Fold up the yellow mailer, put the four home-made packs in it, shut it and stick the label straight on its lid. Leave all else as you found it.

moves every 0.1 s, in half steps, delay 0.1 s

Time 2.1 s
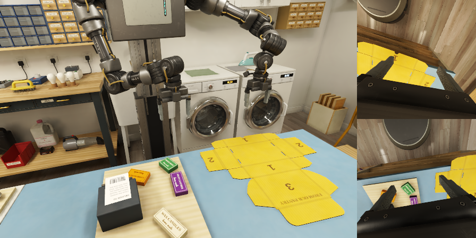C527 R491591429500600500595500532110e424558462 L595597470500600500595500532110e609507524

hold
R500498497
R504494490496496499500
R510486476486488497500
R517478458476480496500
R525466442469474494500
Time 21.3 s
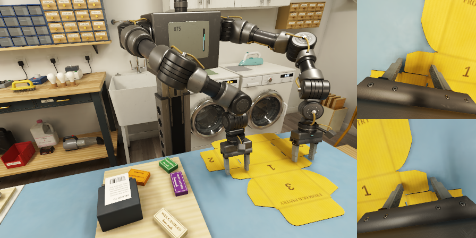C527 R552635388509598481402505480071e496532392 L624635402499598479402495482070e632529466

R514502503 L483504500
R511500503 L484502498
R507494501 L492496497
R507482501 L494484497
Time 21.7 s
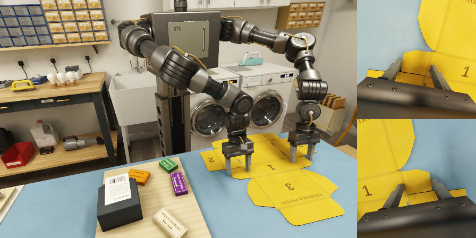C527 R553635388508598480402504480071e498532393 L623635402500598479402496481071e632529465

R510468502 L490470498
R517454506 L480456497
R520452506 L477452497
R499478501 L499476499
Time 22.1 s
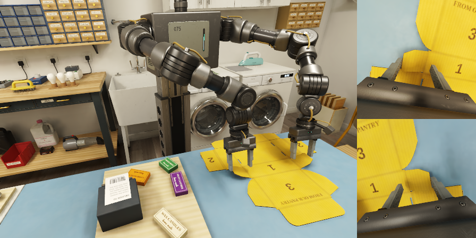C527 R555627388508598480402504480071e499527392 L621627402500598479402496481071e634524466

R473510496 L525510503
R473538493 L527538504
R492548497 L508546500
R511534503 L487534498
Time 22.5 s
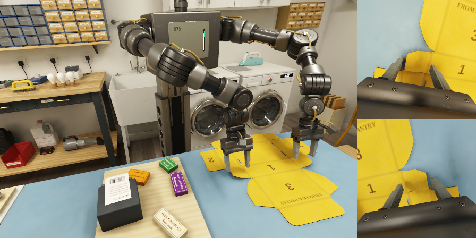C527 R552633388509598481402505480070e495531391 L624633402499598479402495482070e633528466

R520508506 L480510497
R521480504500500497500 L479482498499500501500
R520462506501498493500e501474493 L477462497499502504500
R530452507503496489500e497462489 L468452493498504510500
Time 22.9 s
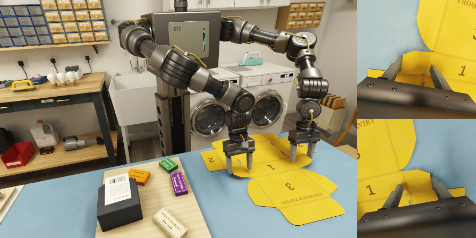C527 R555631388510598481402506480072e497530392 L621631402499598478402495481071e633527466

R537452509503496489479e501466493 L462454493498504513479
R535464507501498493500 L462466493500502508500
R527480504500502503460 L476480493500500497462
R518496502498504513468 L483494494502498487500
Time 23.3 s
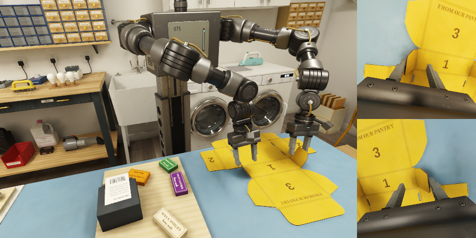C527 R561623390513597482403509479046e500525393 L615624400495597478402491483037e634523466

R513504502497504517463 L489504497503496483472
R500506500497502514500 L499506501504498487500
R490502498497500506483 L507504501501500496485
L508502503
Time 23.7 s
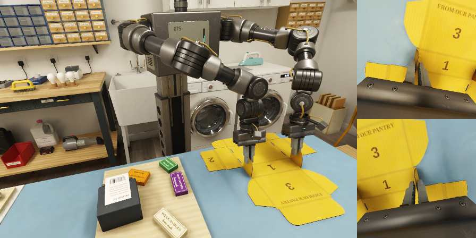C527 R561624390504598480402500480003e507525398 L615624400504598480402500481002e631523462

R497500497 L499500499500500500500
R496500482500498500500 L496500490500496500500
R493500465500494500500 L492500477500494500500
R488500448500492500500 L485500465500492500500
